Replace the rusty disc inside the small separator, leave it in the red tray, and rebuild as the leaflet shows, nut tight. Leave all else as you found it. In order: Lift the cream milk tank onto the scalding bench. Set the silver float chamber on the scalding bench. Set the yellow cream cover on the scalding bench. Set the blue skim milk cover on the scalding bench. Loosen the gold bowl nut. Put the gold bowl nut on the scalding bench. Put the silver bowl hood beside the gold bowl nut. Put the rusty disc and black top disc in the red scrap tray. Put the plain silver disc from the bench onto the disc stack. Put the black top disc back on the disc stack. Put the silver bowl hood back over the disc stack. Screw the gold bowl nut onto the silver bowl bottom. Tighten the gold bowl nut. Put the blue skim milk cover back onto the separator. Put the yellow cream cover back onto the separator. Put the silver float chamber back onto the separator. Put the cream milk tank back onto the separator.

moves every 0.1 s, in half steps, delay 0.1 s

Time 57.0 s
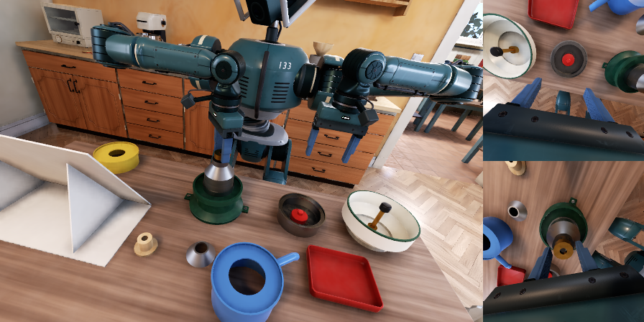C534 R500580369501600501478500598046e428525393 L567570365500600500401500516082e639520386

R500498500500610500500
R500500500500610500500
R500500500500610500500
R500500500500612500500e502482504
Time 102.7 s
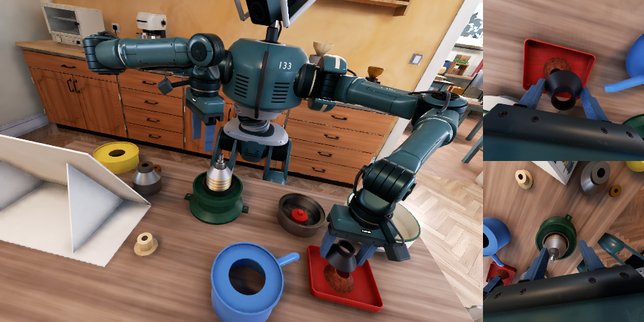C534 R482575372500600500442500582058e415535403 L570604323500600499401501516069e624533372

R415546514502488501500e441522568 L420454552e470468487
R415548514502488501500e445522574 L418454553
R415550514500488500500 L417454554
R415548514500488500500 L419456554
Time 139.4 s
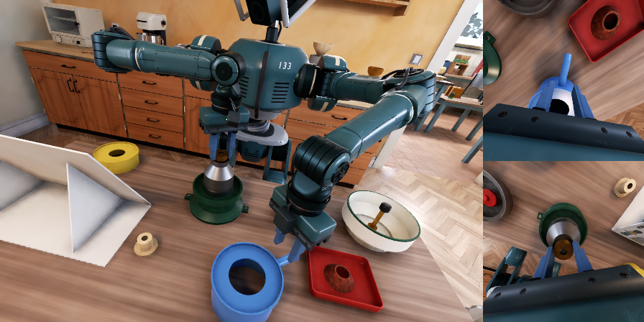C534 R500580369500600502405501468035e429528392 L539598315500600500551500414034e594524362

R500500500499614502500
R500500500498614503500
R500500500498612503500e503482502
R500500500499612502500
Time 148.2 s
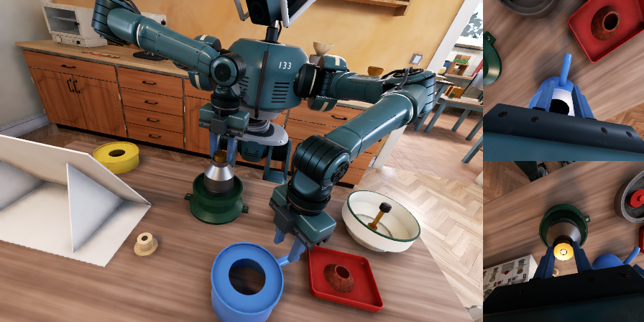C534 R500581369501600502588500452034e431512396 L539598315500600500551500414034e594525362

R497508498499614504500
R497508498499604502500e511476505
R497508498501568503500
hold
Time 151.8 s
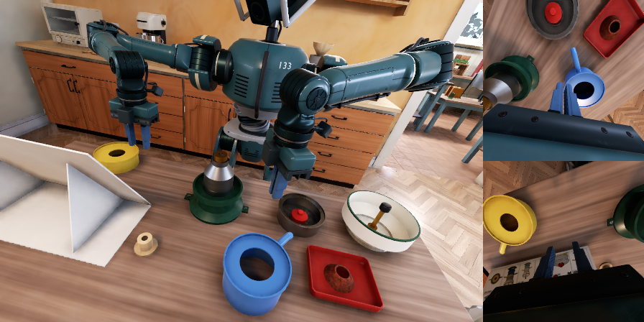C534 R439589384500600500598500482034e394531446 L533581334500600500533500406014e598513367

R447518514500462500500 L520548478500464500500
R447518514500462500500 L520548478499462502500
R445520516500462500500 L522550479499462502500
R447518514502462501500 L521546480500464500500
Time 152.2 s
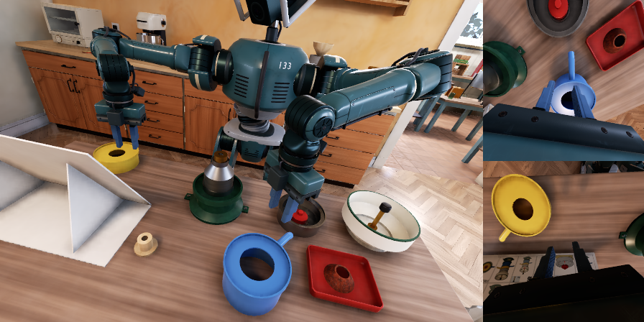C534 R427593387501600500600499510034e393536455 L537591330500600500557500418034e600517365

R445518513502460501500 L517536482500472500500
R445518513500460500500 L511526488500480500500
R447518514500462500500 L506514495
R448518513500462500500
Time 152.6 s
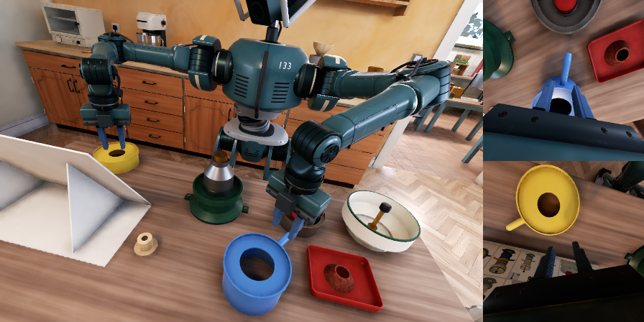C534 R415597390500600500593499538034e394540463 L540598326500600501572500430034e600520364

R448518513500462500500
R447518514500462500500
R447518514500460500500
R447518514499460502500
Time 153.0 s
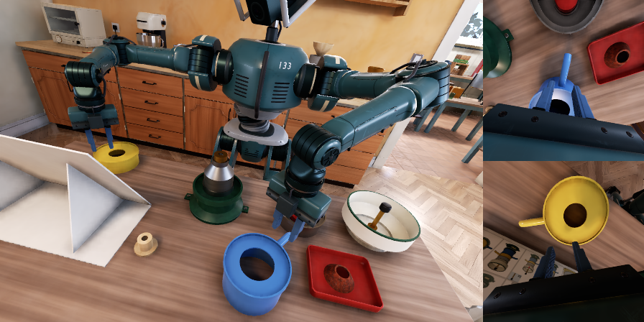C534 R404601393501600500578499562034e394542468 L540598326500600500572500430034e600520364

R447520514499462502500
R448518513502464501500
R457514509502470501500 L500500500500498500500
R471510507500472500500
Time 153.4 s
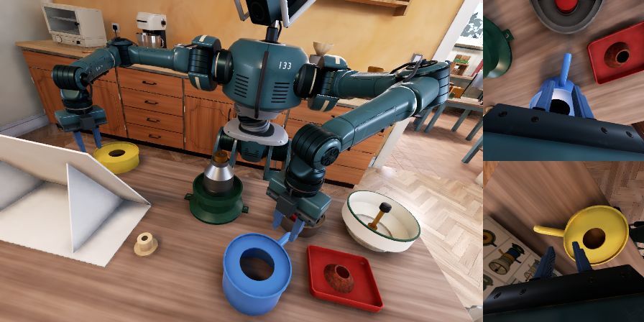C534 R393605396500600500558500581034e395543471 L540598326500600500572500430034e600520364

R485506504500448500500
R494502501500420500500e502504504
R500500500500406500500
R502498501500402500500
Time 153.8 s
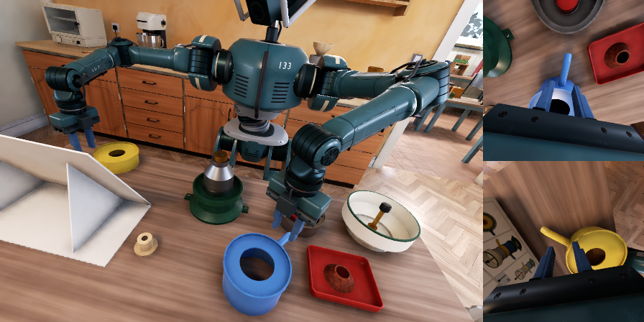C534 R390606397500600500517500598034e395543471 L540598326500600500572500431034e600520365

R502500501503402499500
R500500500503408499500
R499500497500444500500
R500500500500478500500
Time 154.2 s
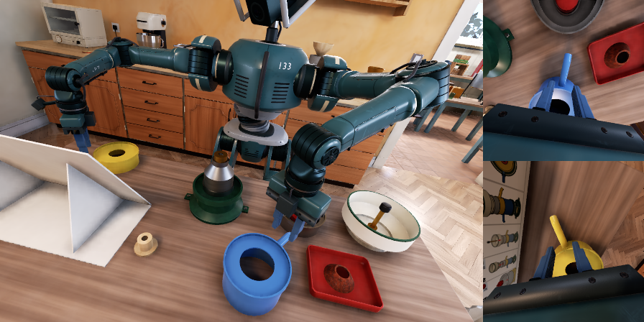C534 R390605397500600500452500588034e395543471 L540598326500600500572500431034e600520365

R500500500500496500500
R500500500
L500504500
L500520500
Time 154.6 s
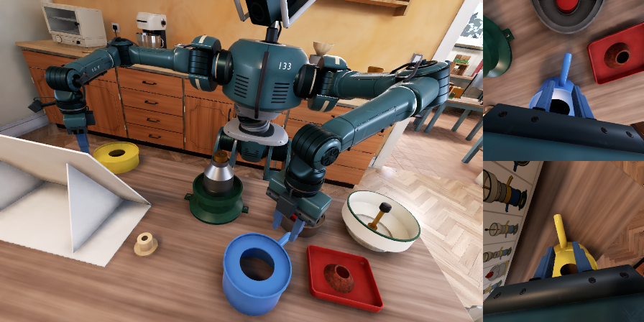C534 R390606396500600500449500586034e395543471 L540598326500600500572500431034e600520364

L497538501500498500500
L498554499
L498560499
L500552500
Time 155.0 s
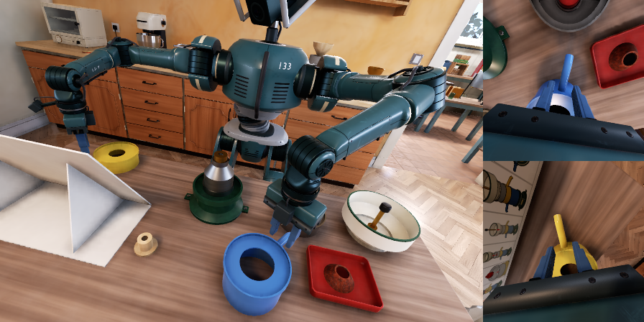C534 R390606397500600500449500586034e395543471 L540607326500600501573500432034e599526363

L500536500
L500516500
L500504500
hold
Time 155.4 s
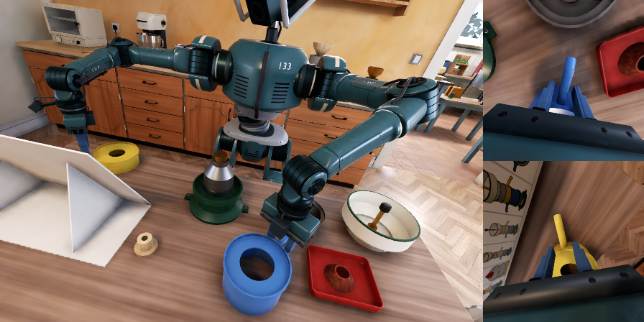C534 R390606397500600500449500586034e395543471 L540614326500600500573500431034e598528362

L500500500500498500466
hold
hold
hold
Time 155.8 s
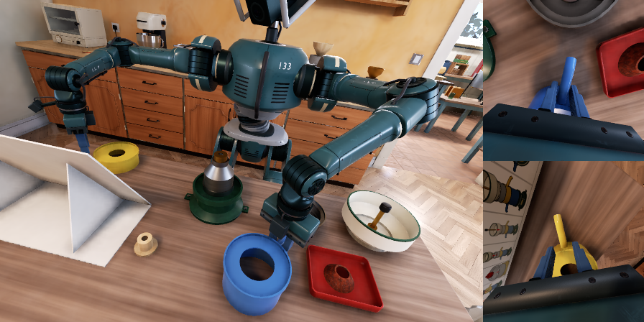C534 R390606397500600500449500586034e395543471 L540614326500600500573500432017e598528362

hold
hold
L500494500
L500486500
L497462505500504500500
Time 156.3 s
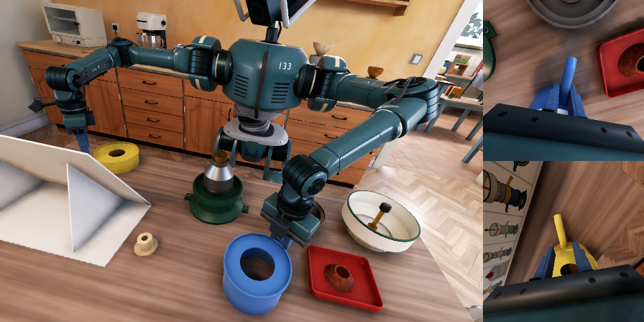C534 R390606396500600500449500586034e395543471 L540613326500600501573500432016e598528362

L493430514500512500500
L486408527497520501500
L480402540497528501500e509440518
L477402547500534500500
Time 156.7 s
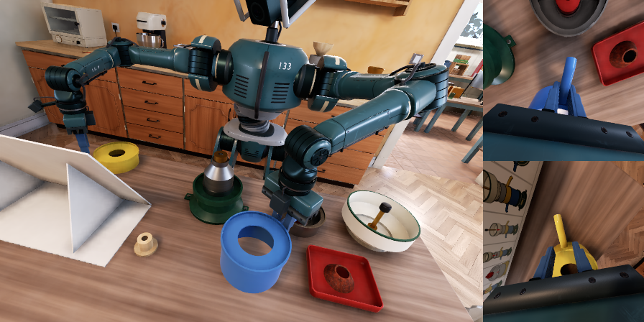C534 R390606397500600500449500586034e395543471 L538596332500600500563500423016e600518365

L473402550500538500500
L475406551500536500500
L474406552502536501500
L474414552502538501500
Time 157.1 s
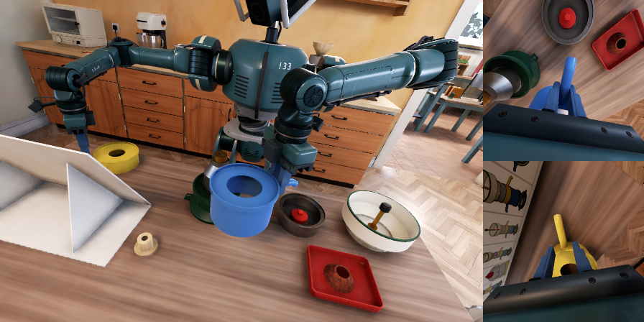C534 R390606397500600500449500586034e395543471 L532575343500600500540500408016e601508369

L474430552500538500500
L474450552500538500500
L472470551500538500500
L472488551500538500500e485486504
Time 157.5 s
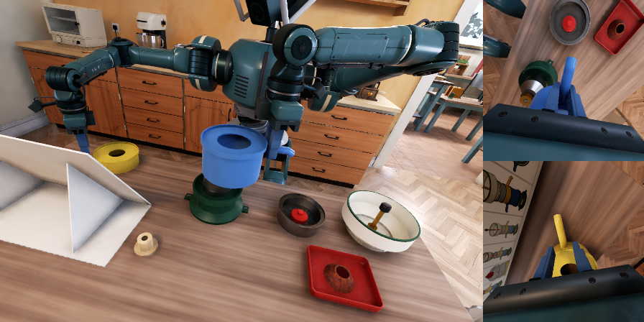C534 R390606397500600500449500586034e395543471 L526563354501600500512499401016e598504371

L474500552500538500500
L477526547499534502500
L479564537501528503500
L487584523502518501500
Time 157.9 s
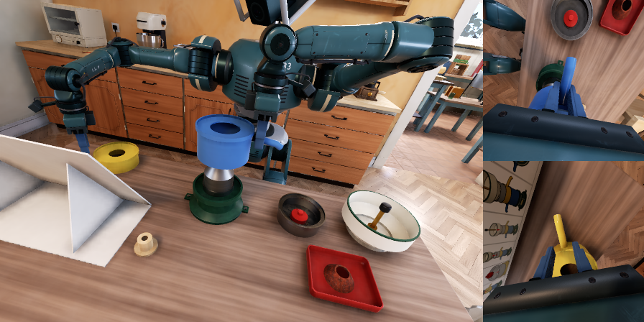C534 R390606397500600500449500586034e395543471 L521570363501600499487499401016e595505370

L495582511
L499566502
L500554500e494520491
L501536498
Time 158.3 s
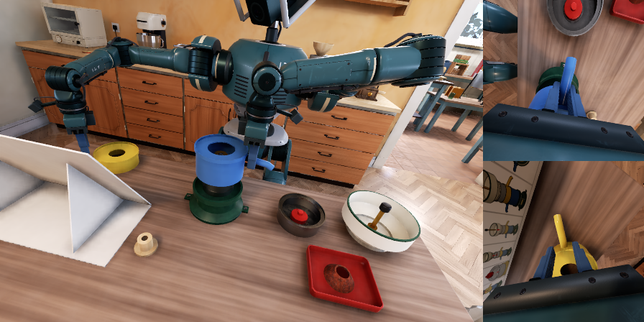C534 R390606396500600500449500586034e395543471 L521585365501600500484500401016e592511366

L500516500
L500502500
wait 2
L499508502501500503500
L499518502
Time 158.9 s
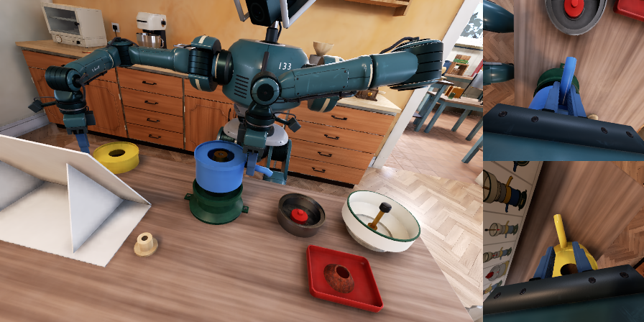C534 R390606397500600500449500586034e395543471 L521588365500600499483499401016e592512366

L499530502501500503500
L497532501
L500528500
L500520500
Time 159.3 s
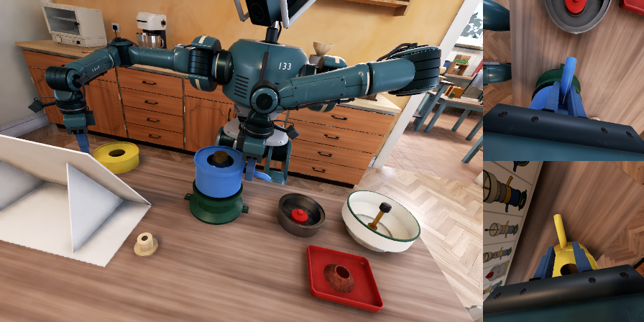C534 R390606397500600500449500586034e395543471 L520594365500600500484500401016e591515365

L500510500
hold
L500500500
hold
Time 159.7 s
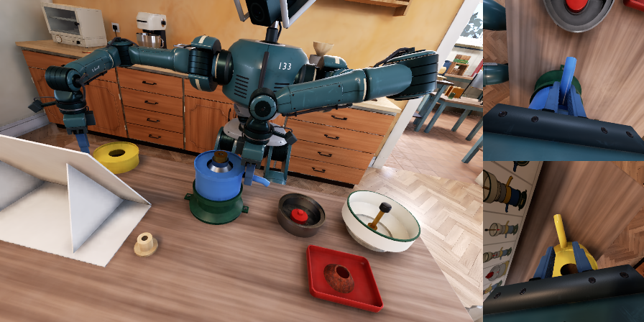C534 R390606397500600500449500586034e395543471 L521596365499600500483500401016e591516364

R500502500 L500500500500500500518
R501518498
R502538497497500501500
R501554498
R500558500 L500498500
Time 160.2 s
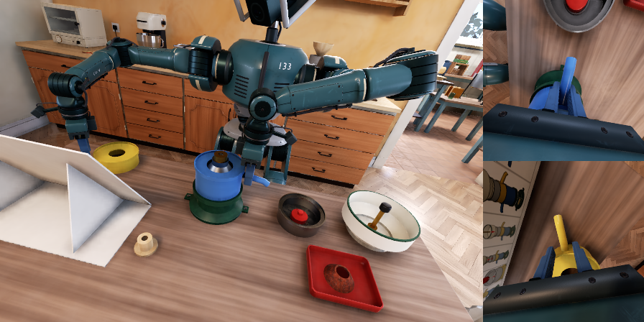C534 R390613396500600499449501586034e395543470 L520596365499600500483500401021e591516364

R500548500 L500486500
R500532500500500500466 L500468500
R500516500 L500446500
L504432501500500500496
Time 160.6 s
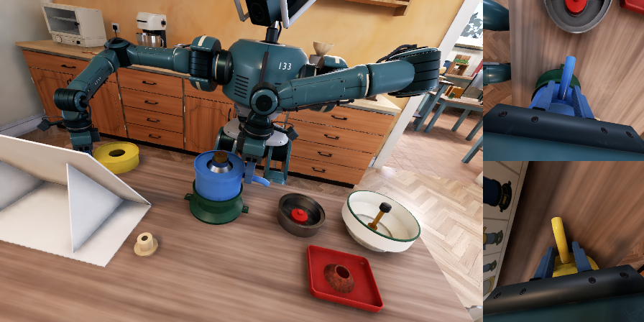C534 R390620396500600499449501586024e394543468 L520589365499600499483499401034e592513365

L533442508500504500500e541468518
L566466514500510500500e567480522
L585500517500514500500e585500522
R502498501 L592526517501514498500
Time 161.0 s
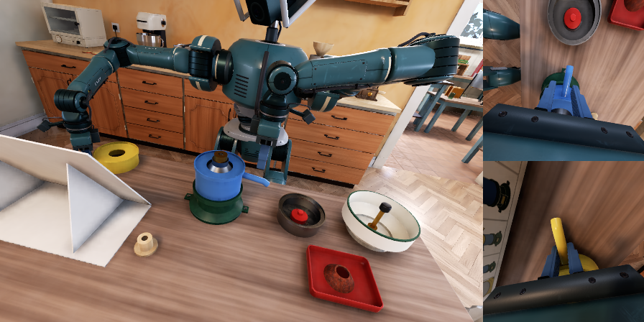C534 R390620396500600499449501586016e394543468 L532582367499600499477499403030e605510370

R500490500 L590542518501514498500
R503480499500502500500 L587552518501514498500
R519456494500504500500 L584558516501512498500
R538434490500508500500 L582562515501512498500
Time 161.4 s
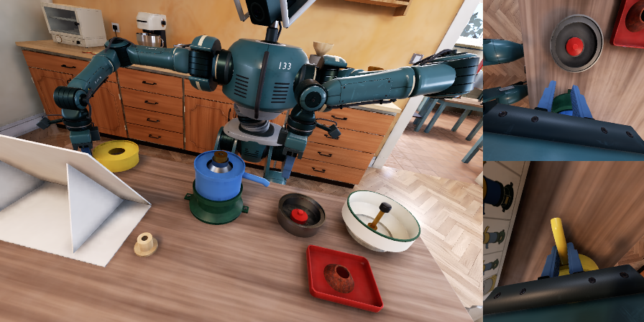C534 R392616396500600499450501587016e394543469 L551592371499600500468500405030e623517375

R560428483500514500500 L577564514500512500500e565536535
R578434478501518498500 L575562515500512500500
R586442477501520498500 L558548511500510500500
R590442475501520498500 L540534508501506498500
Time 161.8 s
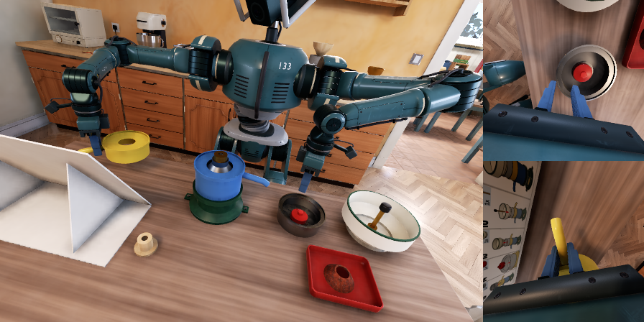C534 R407601392499600499461501592016e394541466 L566605374499600500460500408030e636525383

R592444476501520498500 L521518505
R589444476501520498500
R589444476500520500500e502470441
R589444476500520500500
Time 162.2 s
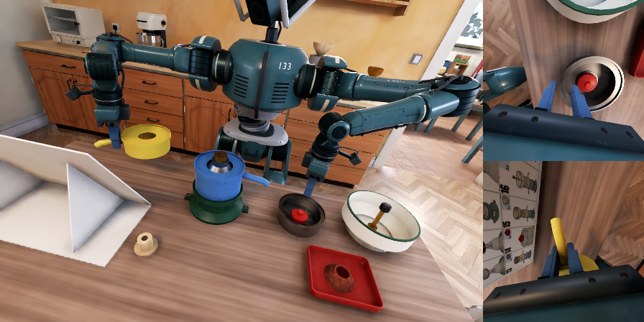C534 R426590387499600500475500597016e393537454 L568607375500600500459500409030e638527384

R590442475501520498500
R592444476499520497500
R592444476499522497500
R594446477499522497500e530452421
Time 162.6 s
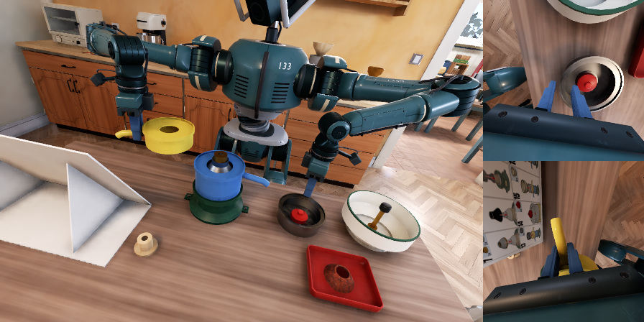C534 R446578382499600500490500600016e397529437 L568607375500600500459500409030e638526384

R596456474500522500500e541446416
R599468473500522500500
R601482473499522497500
R599494473499522497500
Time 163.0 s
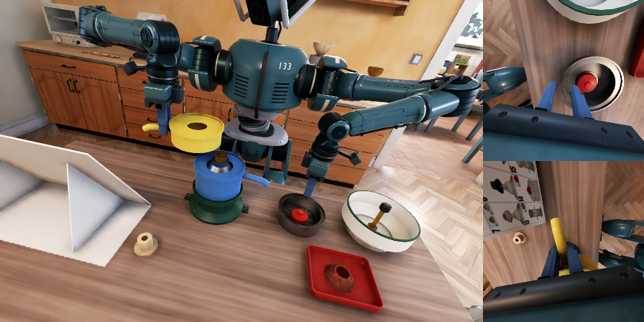C534 R467570376499600501507500600016e406518419 L568607375500600500459500409030e638526384

R577512480498518499500
R551528486498512499500
R525538493e515506479
R509540497e504510491
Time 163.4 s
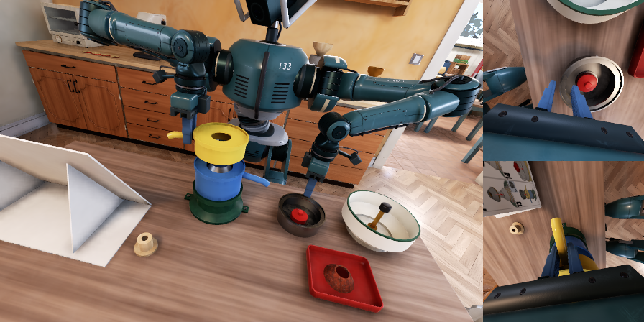C534 R479575373499600501517500599016e414517409 L568607375500600500459500409030e638526384

R500526500e498508499
hold
hold
hold
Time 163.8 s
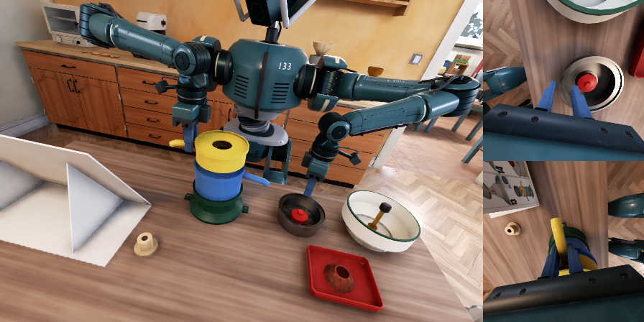C534 R479579373499600500516500599016e414518409 L568607375500600500459500409030e638527384

R500504500
R498512499499500497500
R498516499
R500518500
R502518501
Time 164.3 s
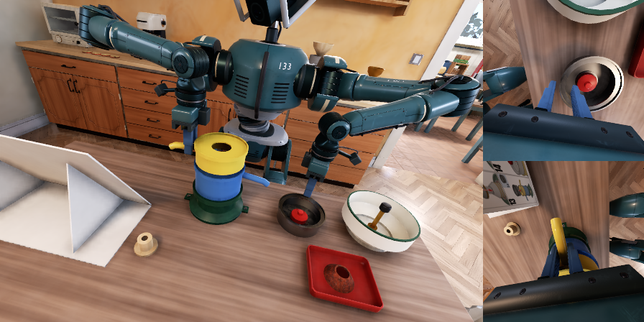C534 R479581372500600500517500599016e413520408 L568607375500600500459500409030e638527384

R500516500
R500510500
hold
hold
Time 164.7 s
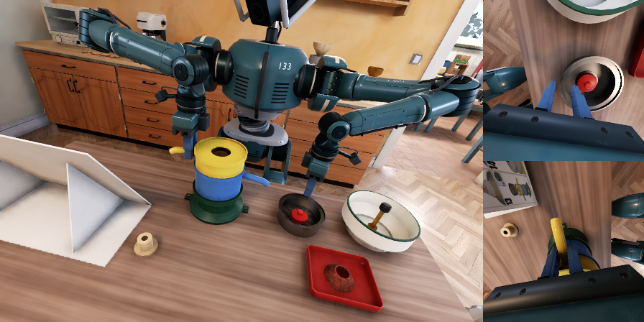C534 R479584373500600500516500599016e413521408 L568607375500600500459500409030e638527384

hold
R500500500500500500518 L499524502
L499546502
L500550500
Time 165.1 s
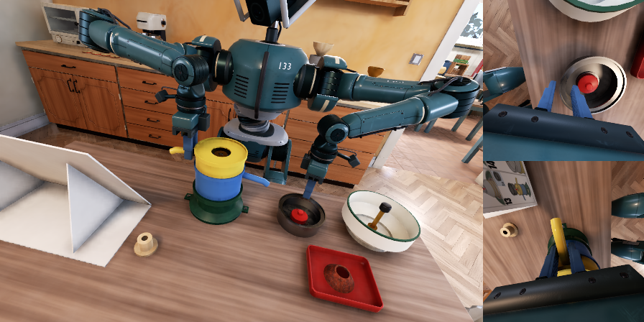C534 R479584373500600500517500599029e413521408 L568612375500600501459501409030e637529382

R500498500 L500538500498500499470e498532492
R500486500 L500520500
R501468498 L500508500
R501446498 L500500500
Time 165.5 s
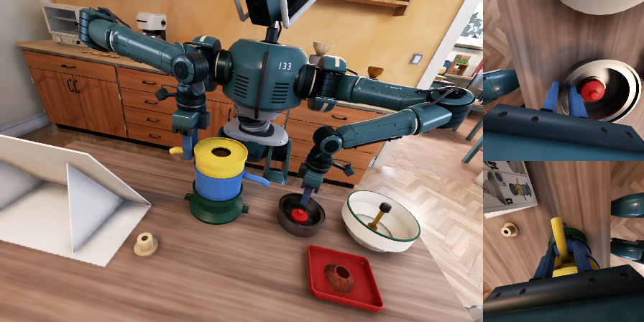C534 R479581372501600500517500599034e413520408 L568617375501600500459500409014e637533381

R494432501500500500526
R468436505
R438450506
R414472509e456504564 L500492500
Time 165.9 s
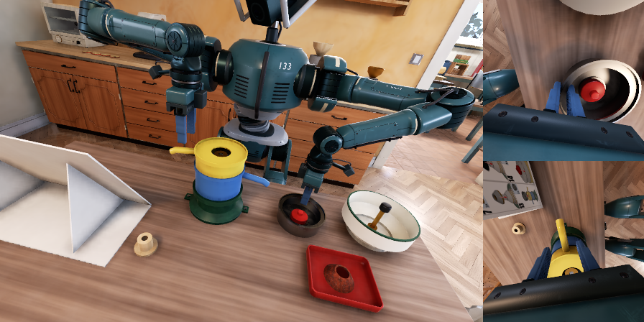C534 R473568373501600500516500599058e410517415 L568617375500600500459500409014e637533381

R404494512 L500480500
R399506513 L498452499499502502500
R400508511 L494424501
R401508510 L491404499500504500500
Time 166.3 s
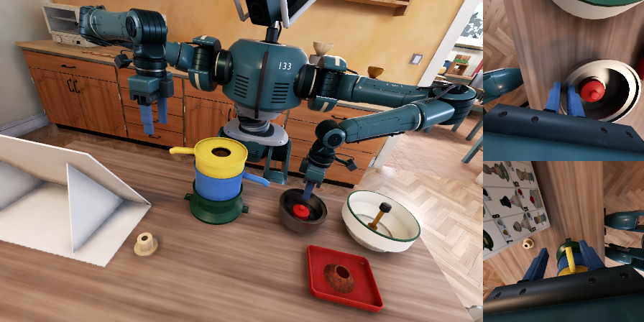C534 R451568375501600500516500599060e400522430 L568608375500600500458500409014e639529384

R406506510 L487400498500504500500
R424506508 L481400499500508500500e491452506
R447504507501500503500 L474400499500510500500e481448499
R473502503 L463404497500514500500e470448491
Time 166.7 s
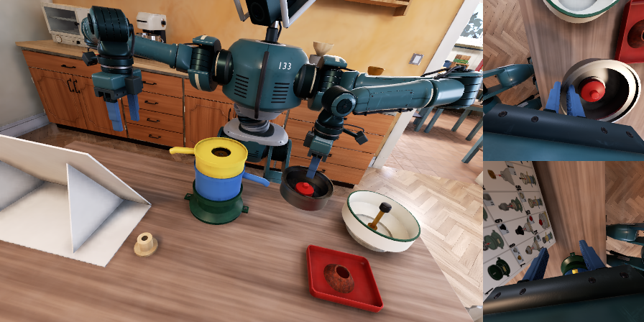C534 R435569377501600500516500599060e396527440 L564586375500600500454500411014e637520385

L452408496500518500500e458450483
L437420496500524500500e445452474
L426432495499528502500e433454471
L417446494499532502500e422462466
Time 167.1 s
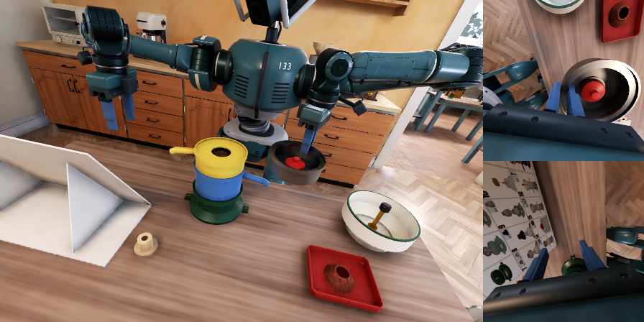C534 R434569377500600500516500599060e396528441 L552569374501600500439501421013e626509380

L410460494499534502500e415470465
L405478493499534502500e407478465
L407492494499534502500e408488468
L409498495499534502500e410496472
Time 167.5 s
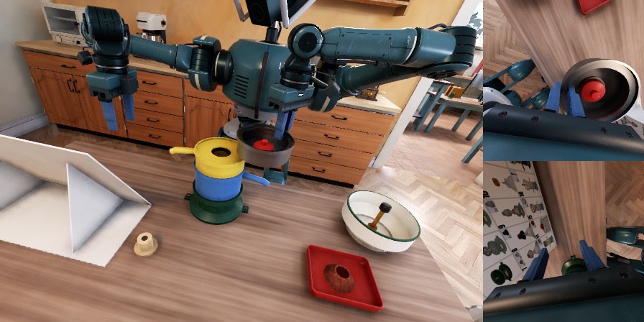C534 R434569377500600500516500599060e396528441 L532563373501600500421501438013e606504373

L412498493499534502500e414500477
L430500493499528502500
L452500496499518502500
L475500497499508502500
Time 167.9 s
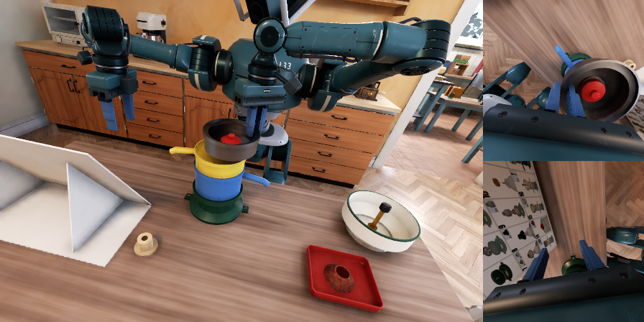C534 R434569377500600500516500599060e396528441 L517563371501600500410501456014e591505369

hold
hold
hold
hold
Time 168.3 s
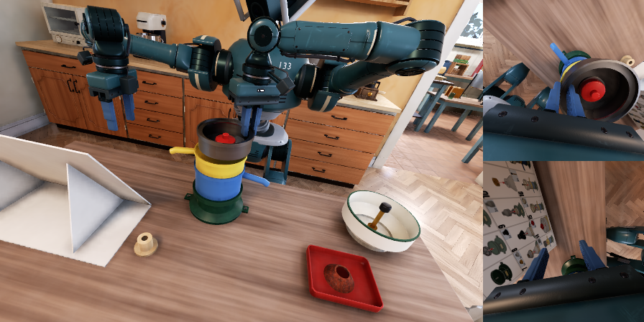C534 R434569377500600500516500599060e396528441 L516563371501600500410500456014e590505369

L493508514499500502500
L486516527498500503500
L488518521
L495514507
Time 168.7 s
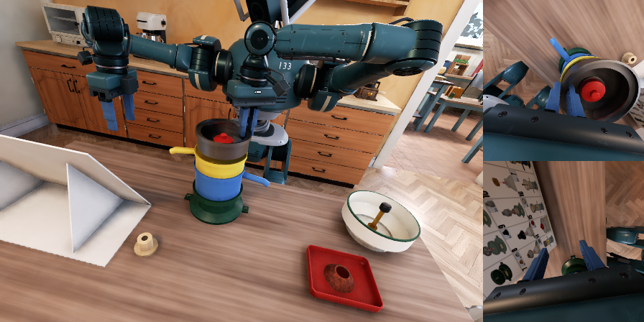C534 R434569377500600500516500599060e396528441 L514566375500600499410499457013e588505369

L498510499
L500510500
L500512500
L500514500
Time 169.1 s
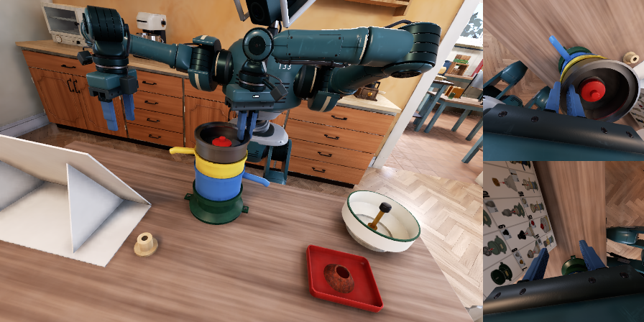C534 R434569377500600500516500599060e396528441 L514569375499600499410499456014e588506368

L500510500
hold
hold
hold
L500500500500500500517
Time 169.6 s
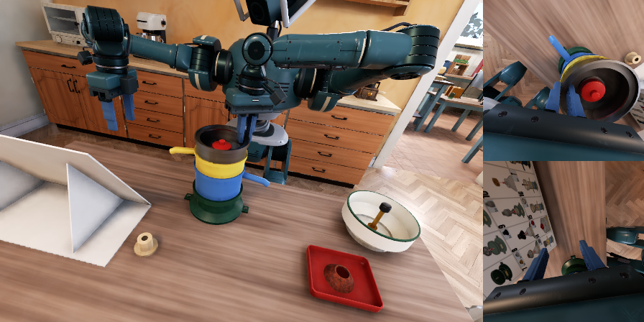C534 R434569377500600500516500599060e396528441 L514570375499600499410499457014e588507368

hold
hold
hold
L500496500
